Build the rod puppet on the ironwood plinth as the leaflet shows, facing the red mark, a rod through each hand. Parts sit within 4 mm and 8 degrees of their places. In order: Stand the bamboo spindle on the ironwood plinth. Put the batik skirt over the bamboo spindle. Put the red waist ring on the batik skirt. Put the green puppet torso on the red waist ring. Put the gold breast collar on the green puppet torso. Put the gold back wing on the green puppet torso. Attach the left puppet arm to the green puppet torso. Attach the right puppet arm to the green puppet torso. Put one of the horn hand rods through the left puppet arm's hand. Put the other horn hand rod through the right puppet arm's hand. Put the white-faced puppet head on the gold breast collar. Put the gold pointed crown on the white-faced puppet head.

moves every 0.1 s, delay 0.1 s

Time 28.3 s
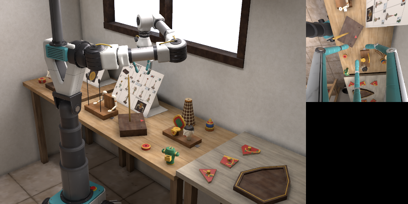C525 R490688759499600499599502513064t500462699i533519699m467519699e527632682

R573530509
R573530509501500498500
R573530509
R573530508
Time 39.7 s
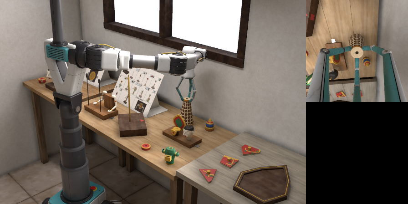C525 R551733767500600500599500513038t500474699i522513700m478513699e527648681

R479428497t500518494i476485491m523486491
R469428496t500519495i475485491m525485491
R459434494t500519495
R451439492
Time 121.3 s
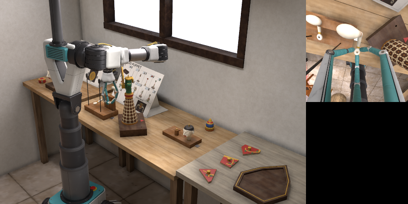C525 R430745781500600500548500412019t500485701i514508700m486508700e506652739

R498424499e505458496
R499421499e505456494
R499420499e503456494
R498420499e502458493
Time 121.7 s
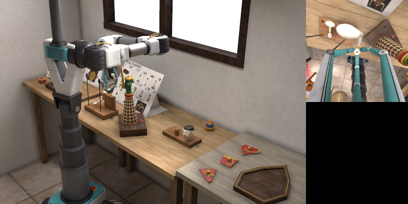C525 R430721780500600500547500412019t500485701i514508700m486508700e507639739

R498419500e500459493
R499421500499498500500e498461493
R506425499499489500500e501466488
R514433499500477500500
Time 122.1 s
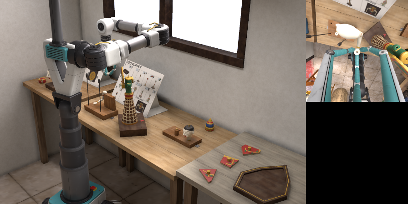C525 R430695780500600500547500412019t500485701i514508700m486508700e507625737

R522451498500466500500
R528471498500458499500
R531489498500453499500
R532499499501451499500
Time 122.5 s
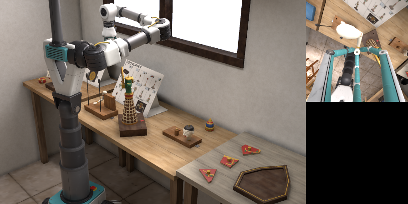C525 R437677780500600500573500432019t500485701i514508700m486508700e509619732

R532505498501451499500
R532508498501451499500e517516474
R531510498501451498500
R532511499501451498500
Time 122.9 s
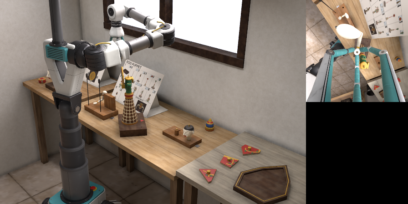C525 R448677780500600501598500481019t500485701i514508700m486508700e515625725

R531511498501451498500
R532511498500451498500
R532511498500451498500
R532512498500451498500
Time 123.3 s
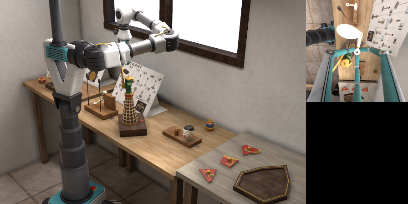C525 R459681780501600503593499537019t500485701i514508700m486508700e519630717

R532515498501451498500
R532520498501452498500e510515471
R531529498501452498500e509517471
R530537498500454498500e508518472
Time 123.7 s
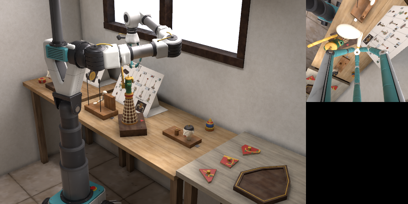C525 R472688779500600504553496584019t500485701i514508700m486508700e523636707

R523544499500463498500
R516546499500474498500
R507541499
R502531499501494499500
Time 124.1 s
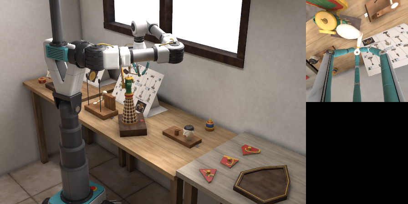C525 R480702779501600504516496599019t500485701i514508700m486508700e525643701

R499517500
hold
R498501500500500500500
hold
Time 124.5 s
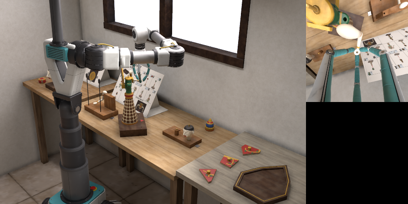C525 R481709779501600505513495599019t500485701i514508700m486508700e525645700

hold
hold
R497500498
R495501497501500500500
R493501497
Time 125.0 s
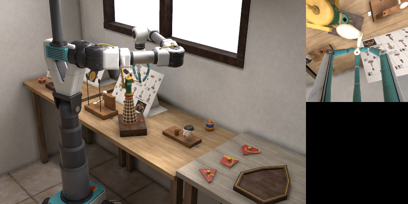C525 R480709779501600505513495599019t500485701i514508700m486508700e525645700

R493501497
R493501497
R493502496
R493502496
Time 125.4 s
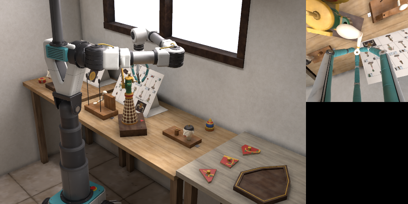C525 R479710778501600506513494599019t500485701i514508700m486508700e525645700

R493502496
R493503497
R494504498
R496504499
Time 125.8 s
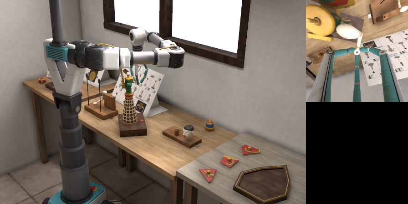C525 R477711777501600506513494599019t500485701i514508700m486508700e525646700

R498503499
R498503499
R498503499
R498503500
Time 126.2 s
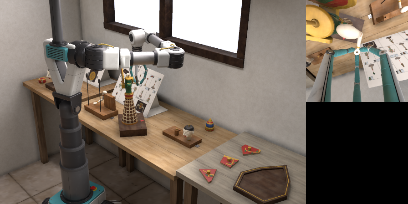C525 R476713777501600505513495599019t500485701i514508700m486508700e525647700

R499502500
R499502500
hold
hold
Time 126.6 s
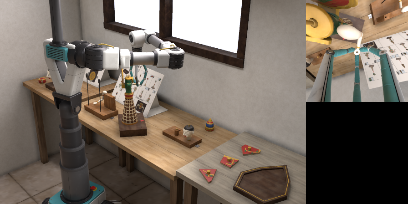C525 R476714777501600505513495599019t500485701i514508700m486508700e525647700

R498500500
hold
hold
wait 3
R499502500
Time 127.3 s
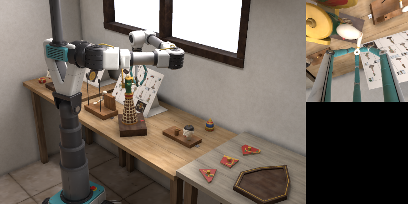C525 R476714777501600505513495599019t500485701i514508700m486508700e525647700

R499504500
R499506499
R499505499
R498503499
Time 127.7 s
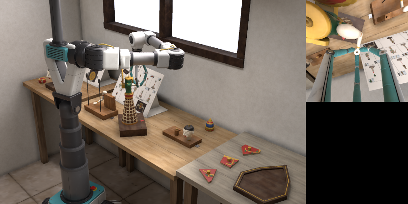C525 R476716777501600505513495599019t500485701i514508700m486508700e525648700

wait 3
Rt500505499i494496498m505497498
Rt500501500i499499500m501499500
R499499500t500499500i501500500m499500500
Rt500499500i501501500m499501500
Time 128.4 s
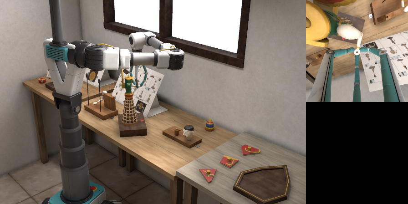C525 R476716777501600505513495599020t500484701i514509700m485509700e525649700

Rt500498500i502501500m498501500
Rt500497500i502501500m498501500
Rt500494499i504502500m496502500
Rt500496499i502501500m498501500
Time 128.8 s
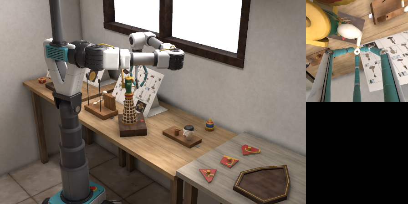C525 R476717777501600505513495599026t500481701i517510700m483510700e525649700

Rt500499499
Ri499499499m501499499
hold
Rm501499500
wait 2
Rt500501500e501495497
Re501489497
Re501480498
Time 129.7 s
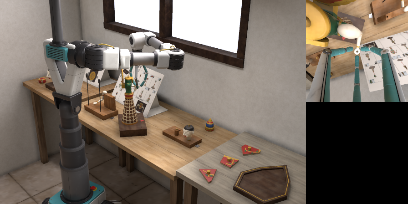C525 R476717777501600505513495599028t500479700i517510699m483510700e525647700

Re501477497
Re501479497
hold
hold
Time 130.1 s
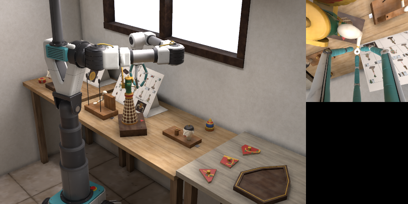C525 R476717777501600505513494599028t500480700i517510699m483510700e525640700

hold
hold
R498483500t500498500i502501501m498501500
R498465500t500496500i504502501m496502500
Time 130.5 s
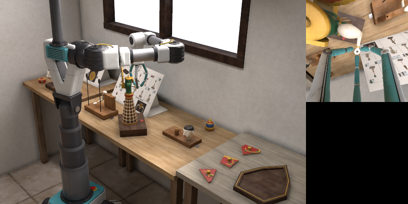C525 R476717777501600505513495599028t500480700i517510699m483510700e525640700

R498443500i503502500
R498430499e498471498
R497421501500502500500e497467500
R493421502499506500500e495466506
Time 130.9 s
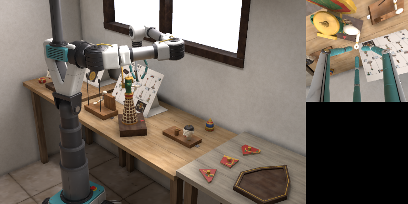C525 R476702777501600506513494599035t500476700i521512699m479512700e525634700

R482433507499518501500e491469518
R471451512499532501500e489472526
R462476517499543502500e487480533
R458496519499548502500e486486535
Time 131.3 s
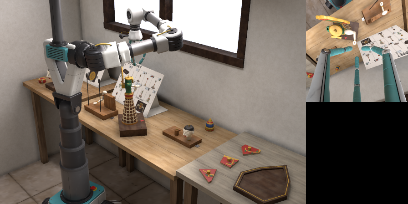C525 R472679779500600505529495595036t500476700i521512699m479512700e522623705

R456511519499549502500
R457518520500550502500
R456521519500550502500
R456522519500551502500
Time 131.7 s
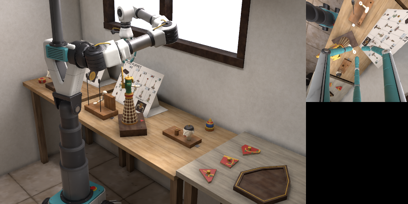C525 R458680785501600503575497566036t500476700i521512699m479512700e517619718

R456522519500551501500e481496535
R457522519500551501500
R457521519500550501500
R457521519501550502500
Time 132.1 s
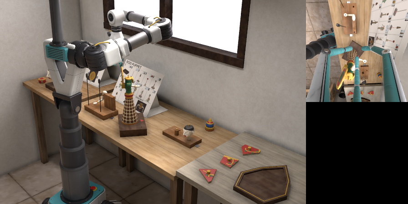C525 R444687791501600502599498513036t500476700i521512699m479512700e509617731

R457522519500550501500
R456522519500551501500
R456522519500551501500
R456522519500551501500e470502531
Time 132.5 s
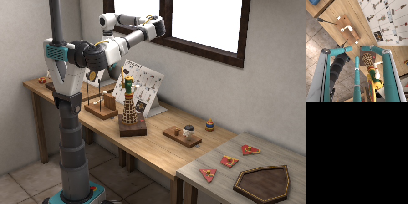C525 R430695797501600501590499456036t500476700i521512699m479512700e500618743

R457523519500550501500e468502530
R457525519500550501500
R457532519500550500500
R458542519500548500500
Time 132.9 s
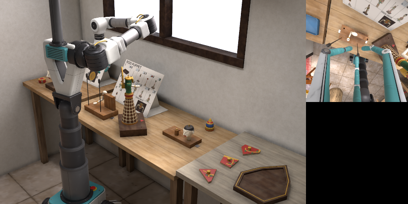C525 R414704804500600500545499411036t500476700i521512699m479512700e485619757

R465556515500540500500
R474565511501530500500
R485566506501518500500
R493560502
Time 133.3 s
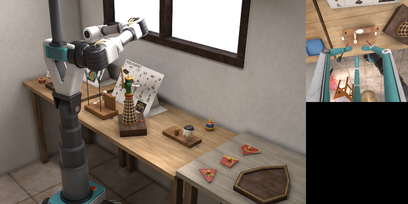C525 R404720809500600499505499400036t500476700i521512699m479512700e477626764

R497547500
R498534499
R498519499
hold
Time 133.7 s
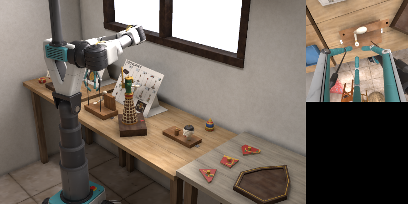C525 R402738810500600499497499400036t500476700i521512699m479512700e474636766

hold
hold
hold
R500510500
